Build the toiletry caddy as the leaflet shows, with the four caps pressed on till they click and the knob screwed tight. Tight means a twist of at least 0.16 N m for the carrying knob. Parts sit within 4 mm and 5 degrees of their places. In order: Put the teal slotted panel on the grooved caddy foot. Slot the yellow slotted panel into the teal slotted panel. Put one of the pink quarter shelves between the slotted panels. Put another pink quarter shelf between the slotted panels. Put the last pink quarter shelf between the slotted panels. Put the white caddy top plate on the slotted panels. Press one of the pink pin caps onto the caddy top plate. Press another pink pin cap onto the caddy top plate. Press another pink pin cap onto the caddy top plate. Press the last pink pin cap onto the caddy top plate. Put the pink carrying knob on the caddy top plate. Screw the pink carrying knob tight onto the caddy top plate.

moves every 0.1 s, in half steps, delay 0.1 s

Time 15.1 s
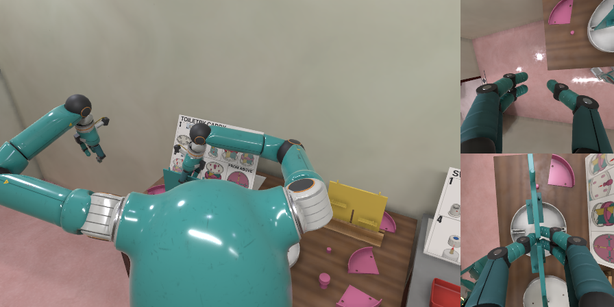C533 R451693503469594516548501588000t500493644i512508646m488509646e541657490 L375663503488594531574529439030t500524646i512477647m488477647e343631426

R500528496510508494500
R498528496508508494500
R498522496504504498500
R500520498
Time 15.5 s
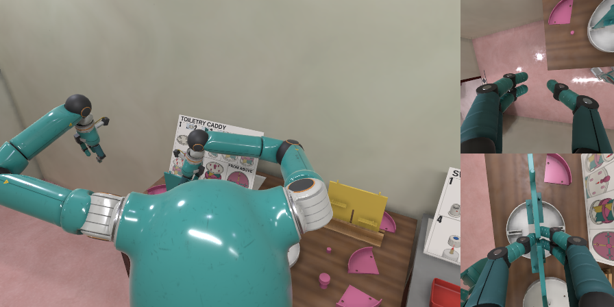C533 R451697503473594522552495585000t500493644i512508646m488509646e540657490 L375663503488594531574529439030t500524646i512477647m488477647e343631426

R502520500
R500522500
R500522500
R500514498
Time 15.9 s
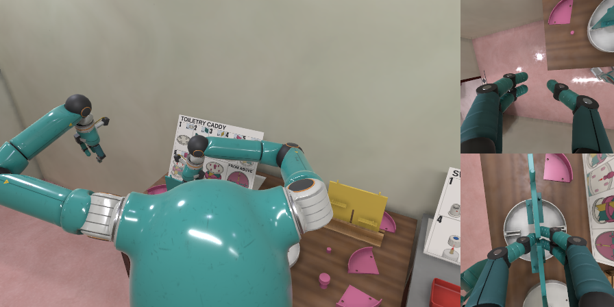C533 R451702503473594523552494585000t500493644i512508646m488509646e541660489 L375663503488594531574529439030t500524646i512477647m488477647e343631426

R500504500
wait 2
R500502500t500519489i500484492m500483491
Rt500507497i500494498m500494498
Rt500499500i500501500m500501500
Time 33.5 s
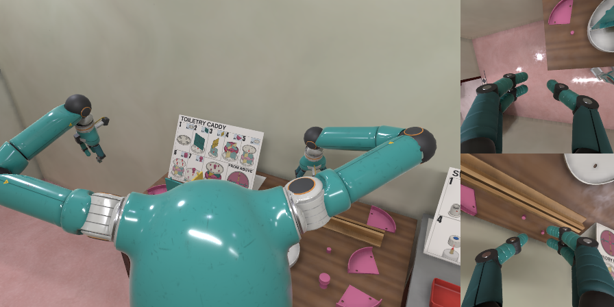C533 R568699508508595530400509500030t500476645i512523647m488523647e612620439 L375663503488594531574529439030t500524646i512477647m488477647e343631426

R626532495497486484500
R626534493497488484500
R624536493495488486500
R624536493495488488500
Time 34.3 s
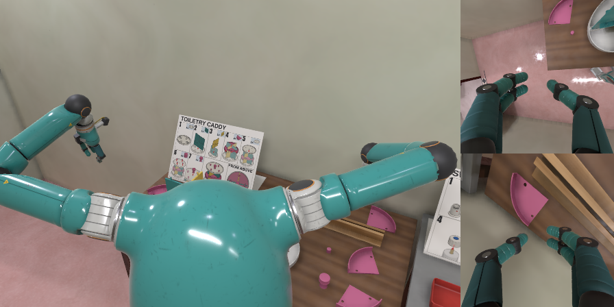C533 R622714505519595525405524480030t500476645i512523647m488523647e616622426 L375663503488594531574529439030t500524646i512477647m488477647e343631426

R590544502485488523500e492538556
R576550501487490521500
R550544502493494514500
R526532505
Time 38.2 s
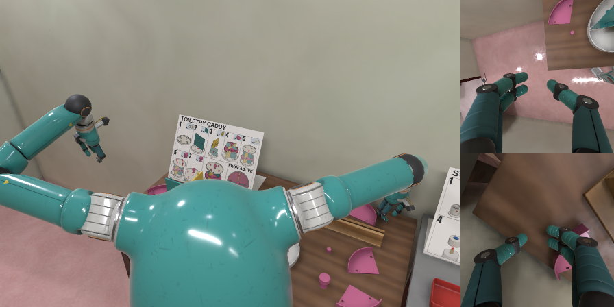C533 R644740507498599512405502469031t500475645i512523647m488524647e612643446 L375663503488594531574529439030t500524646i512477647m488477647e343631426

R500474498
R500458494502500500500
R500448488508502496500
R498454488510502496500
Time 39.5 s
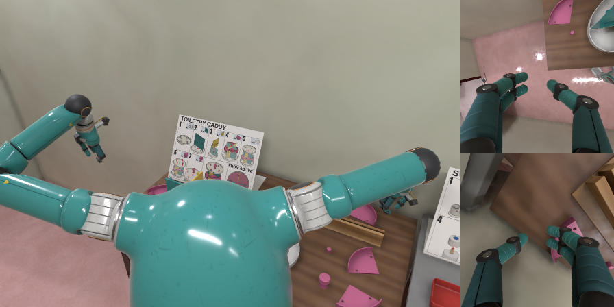C533 R643729506502598519404507473030t500476646i512523646m488523647e615632438 L375663503488594531574529439030t500524646i512477647m488477647e343631426

R444522544500530500500
R465532533500518500500
R487540517t500505500i500497501m500495500
R500540508t500506500i500496501m500494500
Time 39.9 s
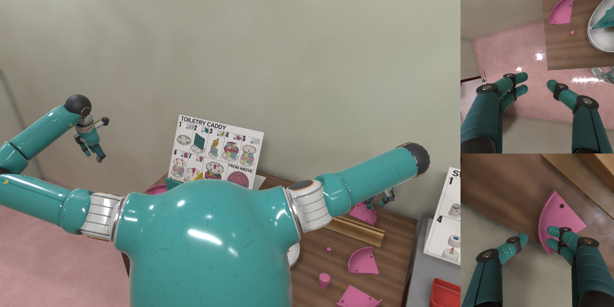C533 R632733515505598518401507490030t500476646i512523646m488523647e612634445 L374663504488594531574529439030t500524646i512477647m488477647e343631426

R502532506
R500516504t500504499i500498499m500497499
R500506500t500501500i500497500m500499500
hold
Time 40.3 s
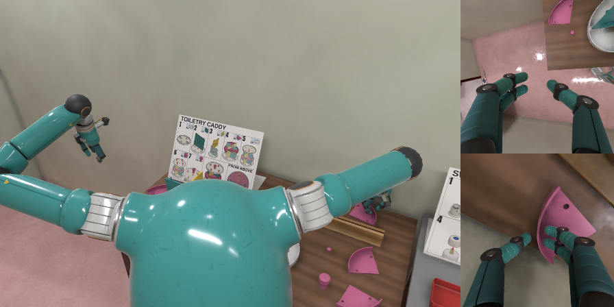C533 R632740516505598518401506490019t500482646i512519647m488517647e611639448 L375663503488594531574529439030t500524646i512477647m488477647e343631426

Rt500504500i500496500m500496500
Rt500506500i500494500m500495500
Ri500494500m500495500
Rt500505500i500495500m500495500
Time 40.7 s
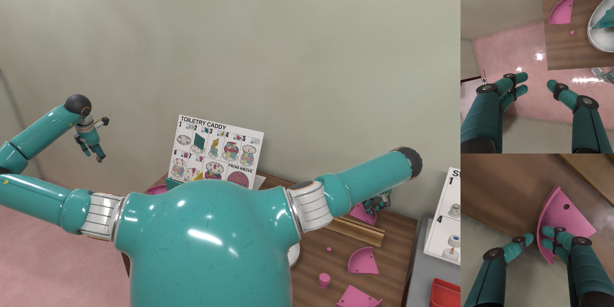C533 R632740516505598518401507490011t500486646i512515647m488513647e611639448 L375663503488594531574529439030t500524646i512477647m488477647e343631426

Rt500505500i500494500m500495500
Rt500505500i500494500m500495500
Rt500505500i500494500m500494500
Rt500506497i500495498m500495498
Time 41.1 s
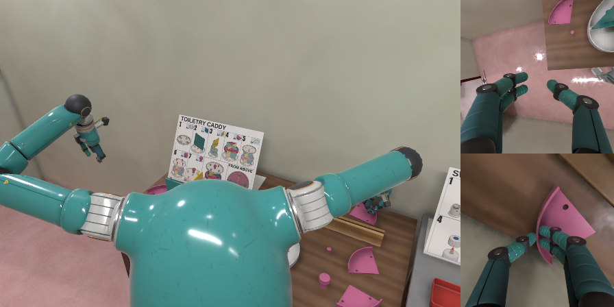C533 R632740516505598518401507490002t500490646i512509647m488509647e611639448 L375663503488594531574529439030t500524646i512477647m488477647e343631426

Rt500517490i500487493m500487493
Rt500527482i500480488m500480488
Rt500529481i500478487m500478487
Rt500528482i500478488m500478488
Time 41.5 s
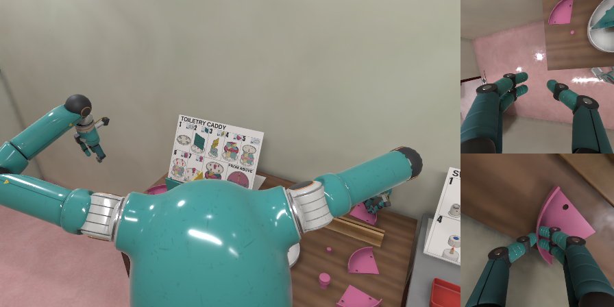C533 R632740516505598518401506490000t500492645i512508646m488508646e611639448 L375663503488594531574529439030t500524646i512477647m488477647e343631426

hold
hold
R498470500
R490438502
R468418509e505446478
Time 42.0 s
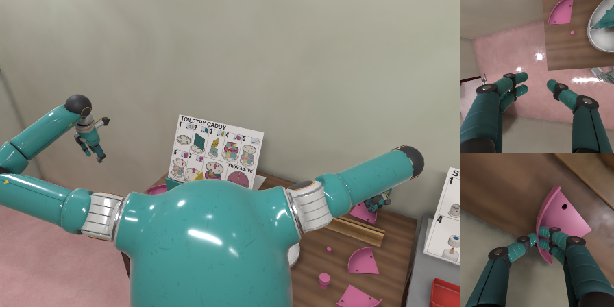C533 R632736516505598518401507490000t500493645i512508646m488508646e611638447 L375663504488594531574529439030t500524646i512477647m488477647e343631426

R441418514500498502500e501446482
R419430519
R405448520500496500500
R397462524500496500500
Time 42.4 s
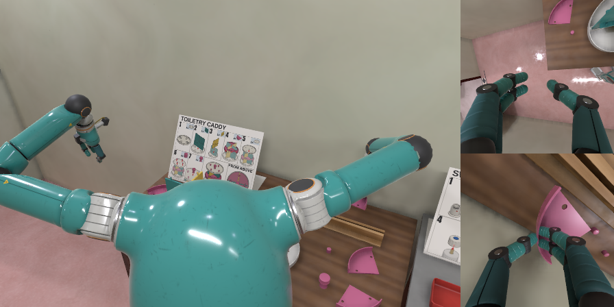C533 R618720519504598519401506489000t500493645i512508646m488508646e612627443 L375663503488594531574529439030t500524646i512477647m488477647e343631426

R395472524
R391480525500496500500e481490533
R389484525500494502500e476490539
R387486523e472492545
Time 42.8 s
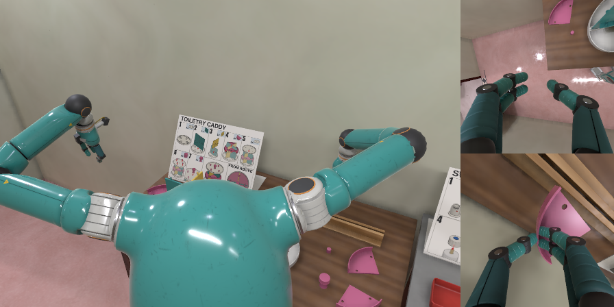C533 R595714524504598519401506486000t500493645i512508646m488508646e609624448 L375663503488594531574529439030t500524646i512477647m488477647e343631426

R387490519500496500500e468496549
R387490515500496500500e466496547
R387490511500496502500e464496547
R388492503500496502500e462494544
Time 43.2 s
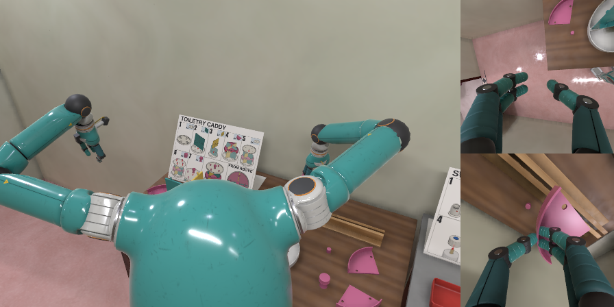C533 R570712528503598519402506483000t500493644i512508646m488508646e603622457 L375663503488594531574529439030t500524646i512477647m488477647e343631426

R386490499500496502500
R386488493500496500500
R386492487500494500500
R389490481
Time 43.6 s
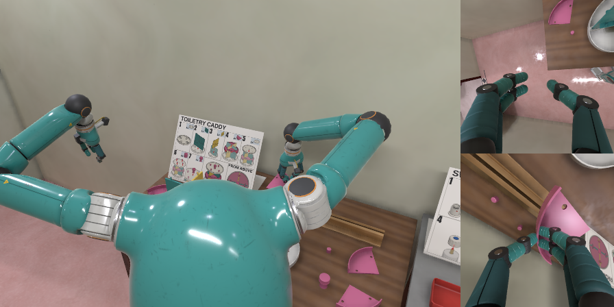C533 R545710527502598519402506480000t500493644i512508646m488508646e594622468 L375663503488594531574529439030t500524646i512477647m488477647e343631426

R389490477500496502500e442490542
R389490473500496502500
R389492471500496502500
R389496471500496500500
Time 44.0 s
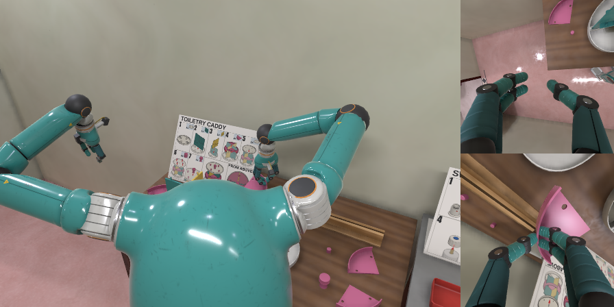C533 R521707522501598519403505477000t500493644i512508646m488508646e582620477 L375663503488594531574529439030t500524646i512477647m488477647e343631426

R391500471500496500500e420498539
R387502471
R391508471500496502500t500526484i500477488
R403516474
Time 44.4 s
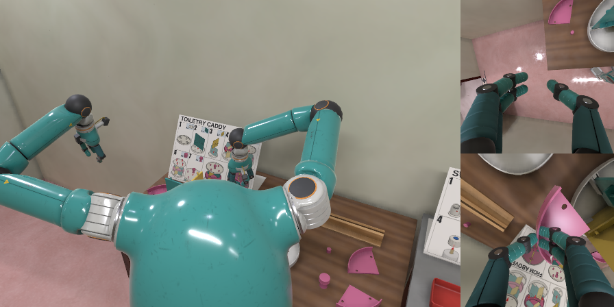C533 R497708516500598519403505475000t500493644i512508646m488508646e565620485 L375663503488594531574529439030t500524646i512477647m488477647e343631426

R419526477
R445528484
R468522491502498500500e466510507
R486514497e482502501
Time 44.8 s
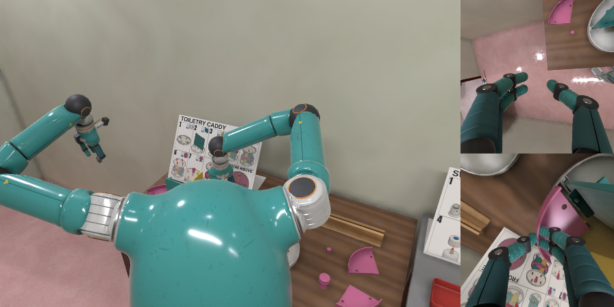C533 R482713512500598519404505473000t500493645i512508646m488508646e550625490 L374663503488594531574529439030t500524646i512477647m488477647e343631426

R496504500
hold
hold
R490508498494498510500
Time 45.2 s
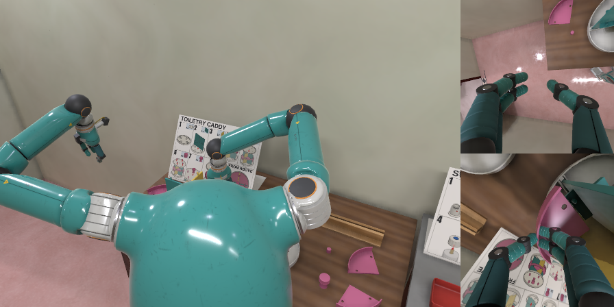C533 R481714512500598519404505473000t500493645i512508646m488508646e547625490 L375663503488594531574529439030t500524646i512477647m488477647e343631426

R480516493491496518500
R480518493491496518500
R484516495496496512500
R490518498498498506500
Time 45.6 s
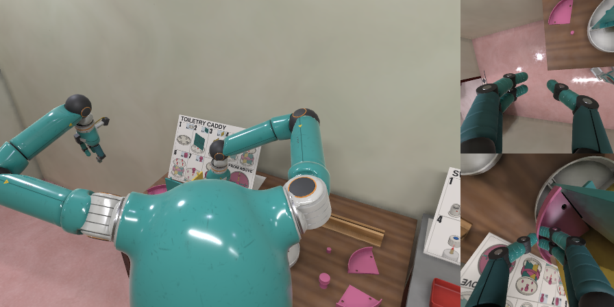C533 R477717511489598514405494470000t500493644i512508646m488508646e550629490 L375663503488594531574529439030t500524646i512477647m488477647e343631426

R494518498
R498518500
R500516500
hold
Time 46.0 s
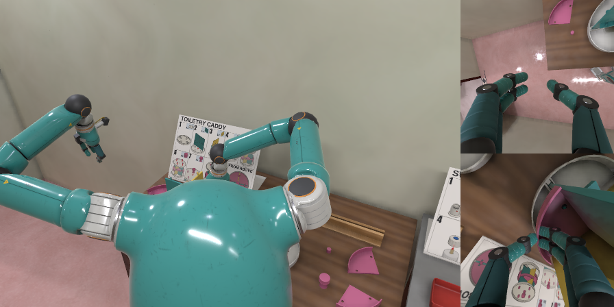C533 R476721510488598513405492470000t500493644i512508646m488508646e550632490 L375663503488594531574529439030t500524646i512477647m488477647e343631426

hold
hold
R500502500
hold
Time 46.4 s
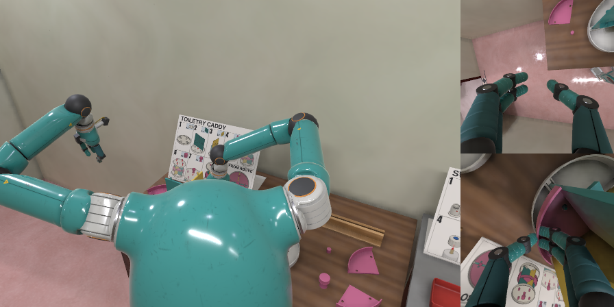C533 R476722510488598513405492470000t500493645i512508646m488508646e550633491 L375663503488594531574529439030t500524646i512477647m488477647e343631426

hold
Rt500514493i500488494m500488495
Rt500501500i500499500m500499500
Rt500499500i500501500m500501500
Rt500498500i500502500m500503500
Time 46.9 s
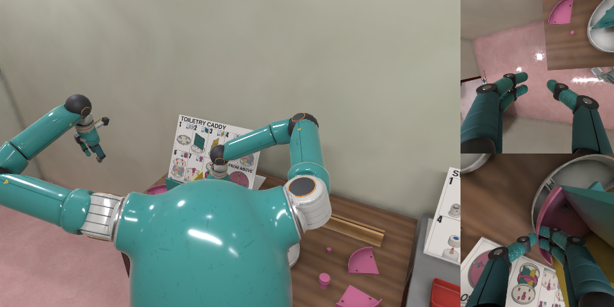C533 R476722510488598513405492470000t500492645i512509647m488508646e550633490 L375663503488594531574529439030t500524646i512477647m488477647e343631426

Rt500497499i500503499m500504499
Rt500494500i500506500m500506500
Rt500493500
hold
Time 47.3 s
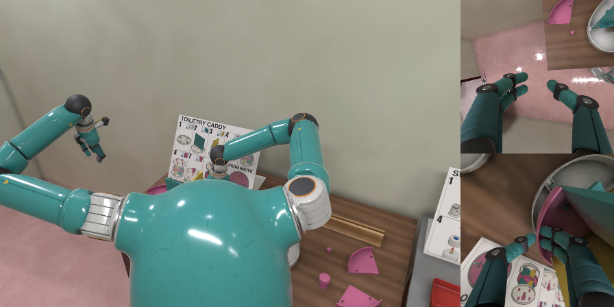C533 R476722510488598513405492470007t500488645i512512646m488512646e550633491 L375663503488594531574529439030t500524646i512477647m488477647e343631426

hold
hold
R502486498t500493500i500507500m500508500 L498512504
R504462496 L498534510496502500500
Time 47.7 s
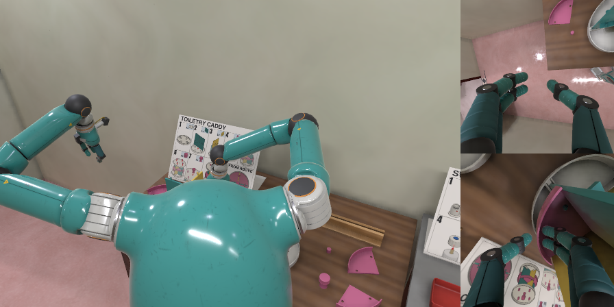C533 R476722510488598513405492470016t500483645i512516647m488515647e550633491 L375663503488594531574529439030t500524646i512477647m488477647e343631426

R518436495504500500500 L495564518494506500500
R542418496512502500500e549434480 L491594526496508500500
R568414501518502501500m500501500 L489612530498510504500
R586422506522502501500 L491618532502512506500
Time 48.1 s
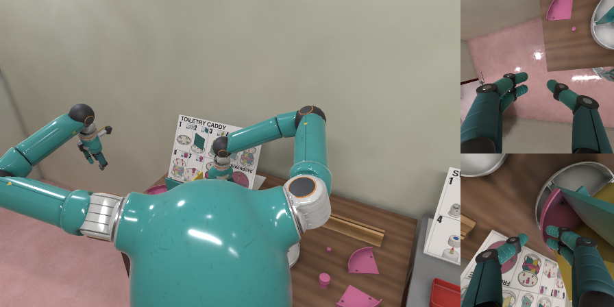C533 R481709509488598518405493470029t500476645i512522647m488523647e556624488 L373676507489595529572527436030t500524646i512477647m488477647e342637427

R600434512518500499500 L491622534500512504500
R607440516510502494500 L489622534496512502500
R607444518504502490500 L487620535484512497500
R605444518502502490500e573466439 L485616535470512491500
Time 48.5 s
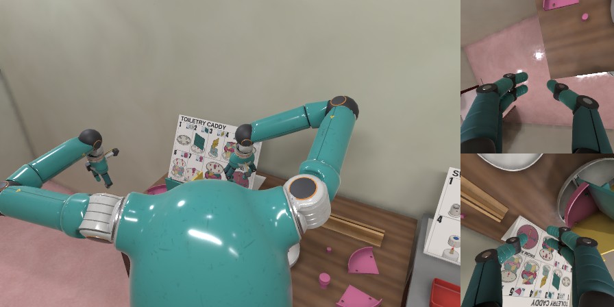C533 R501694512489595530404498470030t500476645i512523647m488523647e576614478 L371703514489595528565528429030t500524646i512477647m488477647e344650431

R605444518500502490500e567470437 L489602532466510489500
R607444518500502490500e563476435 L491584526472506491500
R607444516500502490500 L495560518482504493500
R603440516498502488500 L498538512490502498500
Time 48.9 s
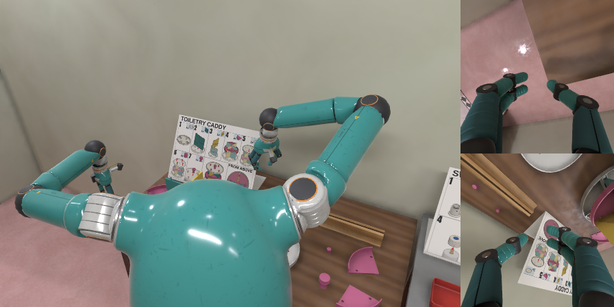C533 R525682516496595532404505472030t500476645i512523647m488523647e591608464 L369725520498600507561506421030t500524646i512477647m488477647e352663443

R599438514499502488500 L498520506496502500500
R592442514500502490500 L498508502
R578452511500502492500
R558462508
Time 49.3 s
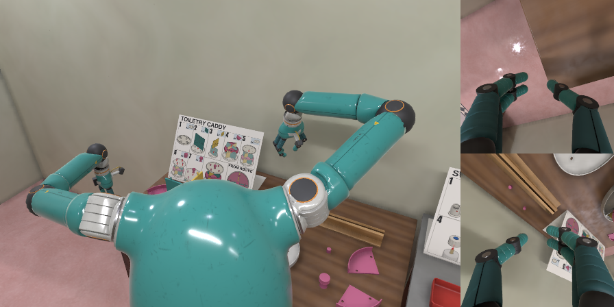C533 R546669519503595532405512473030t500476645i512523647m488523647e601606451 L368731521500600502560502420030t500524646i512477647m488477647e355665447

R540474506502500496500
R526482503
R514490503
hold
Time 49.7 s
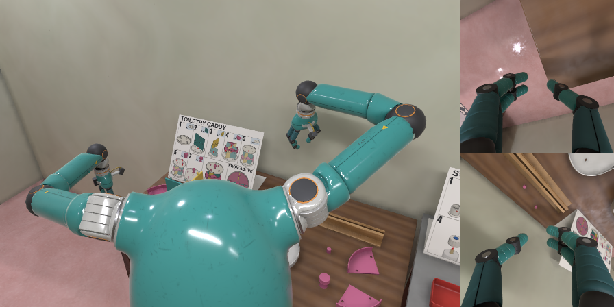C533 R556663520506594533405515473030t500476645i512523647m488523647e604606446 L368731521500600502560502420030t500524646i512477647m488477647e355665447

hold
R500500500
hold
B499501497
B498505487
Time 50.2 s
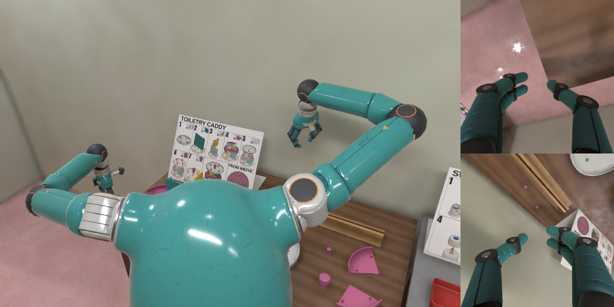C533 R557662520506594533405515473030t500476645i512523647m488523647e604606446 L368731521500600502560502420030t500524646i512477647m488477647e355665447

B497512473
B496518459
B495524447
B494528438
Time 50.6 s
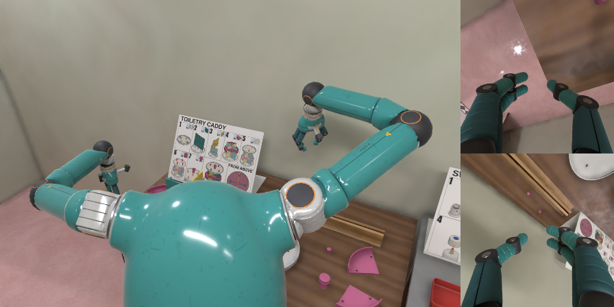C533 R562662513508594532403515480030t500476645i512523647m488523647e603606435 L373731528500600502553502416030t500524646i512477647m488477647e354665455

B493530432
B493531428
B493532427
B494531429
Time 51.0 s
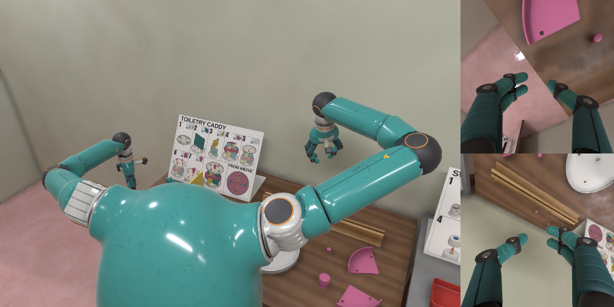C533 R569662491514594530401515500030t500476645i512523647m488523647e595606407 L388731544500600502535502407030t500524646i512477647m488477647e355665476

B494529434
B495525442
B495521452
B496516464
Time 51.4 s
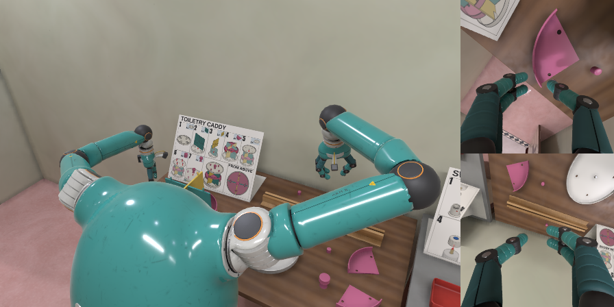C533 R573662469520594527403515520030t500476645i512523647m488523647e581607382 L406731557501600502516502401030t500524646i512477647m488477647e360665497

B498509478
hold
hold
hold
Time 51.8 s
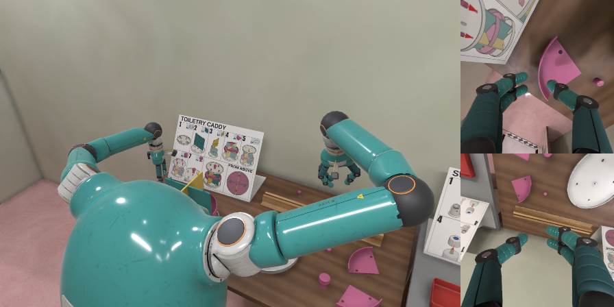C533 R573662461522594525405515527030t500476645i512523647m488523647e575606373 L413731561501600502509502400030t500524646i512477647m488477647e363665504

hold
hold
hold
hold
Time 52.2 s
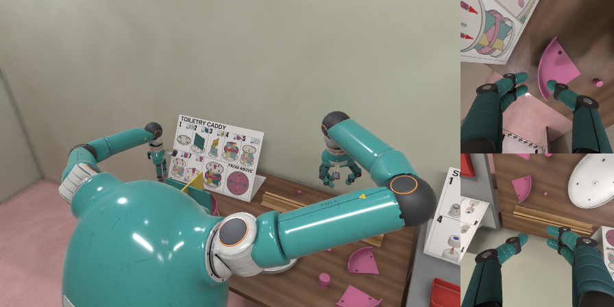C533 R574662461522594525405515527030t500476645i512523647m488523647e575606373 L413731561501600502509502400030t500524646i512477647m488477647e363665504

L502502499
L503520496
L504538495498502501500
L503542496
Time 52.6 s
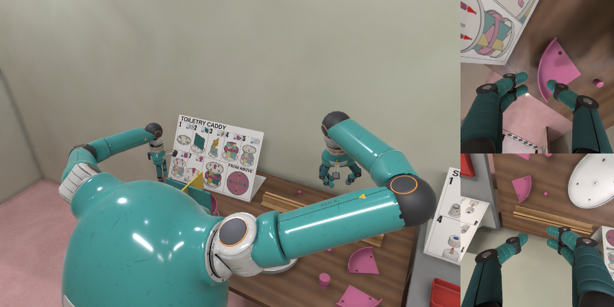C533 R574662461522594525405515527030t500476645i512523647m488523647e575606373 L414732560501600502509502400030t500524646i512477647m488477647e363666504

L502538499t500495500i500504500m500504500
L501532502i500505500m500505500
L498524501t500495500i500505500m500505500
L500514500t500496498i500503499m500503499
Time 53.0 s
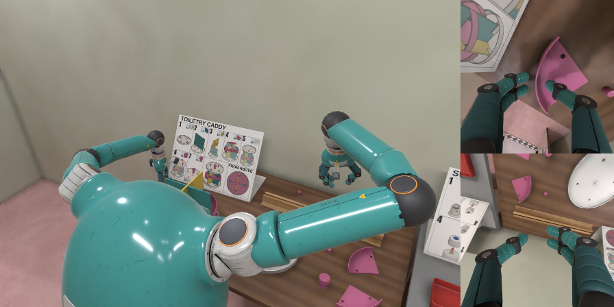C533 R574662461522594525405515527030t500476645i512523647m488523647e575606373 L414741560500600501508501400024t500521646i512480647m488480647e365670504

Lt500488495i500509497m500509497
Lt500496499i500503499m500503499
Lt500492497i500506498m500506498
Lt500501503i500501502m500501502
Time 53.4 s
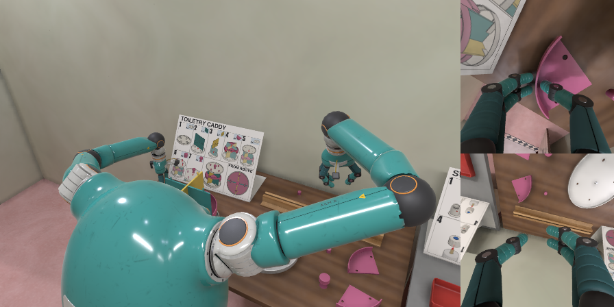C533 R574662461522594525405515527030t500476645i512523647m488523647e575606373 L414743560500600501508501400008t500512643i512486645m488486645e366671504

hold
Lt500501503i500501502m500501502
Lt500497501i500504501m500504501
Lt500495500i500505500m500505500
Lt500495500i500506500m500506500
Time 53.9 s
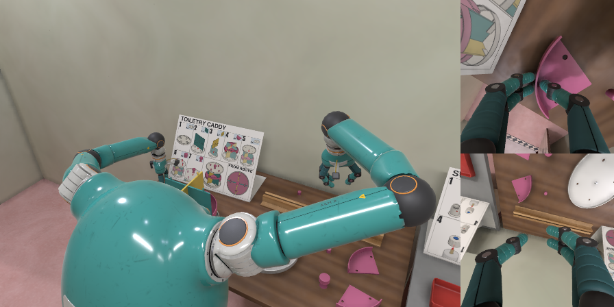C533 R574662461522594525405515527030t500476645i512523647m488523647e575606373 L414743560500600501508501400006t500512646i512488647m488488647e366670504

Lt500495500i500506500m500506500
Lt500490495i500508496m500509496
Lt500480488i500516491m500516491
Lt500472481i500522487m500522487
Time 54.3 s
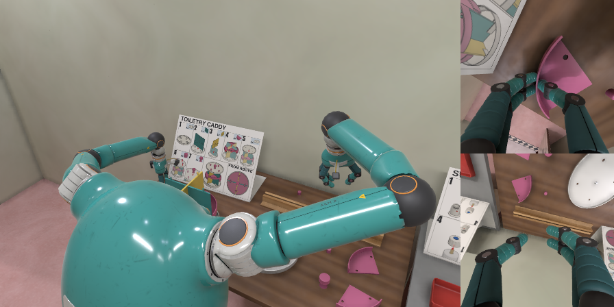C533 R574662461522594525405515527030t500476645i512523647m488523647e575606373 L414742560500600501508501400000t500508646i512493647m488493647e366670504

hold
Li500522488m500522488
L500496500t500474483
L503474501
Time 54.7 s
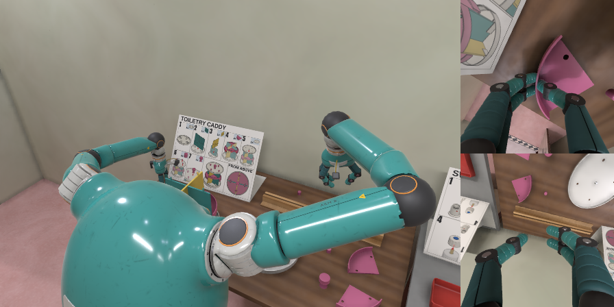C533 R574662461522594525405515527030t500476645i512523647m488523647e575606373 L414743560500600501508501400000t500506644i512494646m488494646e366670504

L512448500500498500500
L538432502502494499500
L561426503502492499500
L579430502500492500500
